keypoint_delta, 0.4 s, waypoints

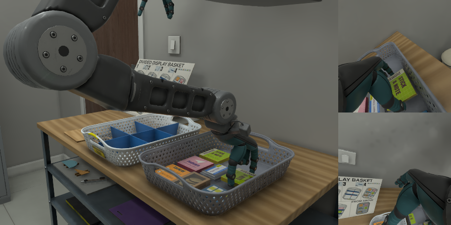R -57 -96 1184, -7 100 6, 99 7 14, 96, tips 15 -12 123, 21 106 124, 4 106 125, -13 107 122. L 184 334 662, -1 100 -1, -75 -1 -66, 49, tips 15 -4 125, 15 -92 126, 6 -44 66, -10 -41 58. Base. Camera 367, 0 25 97, 100 0 0

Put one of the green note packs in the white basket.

R500501500 L490430520514500505486500495t501486500i501515501m500500497r500499499 B500500500
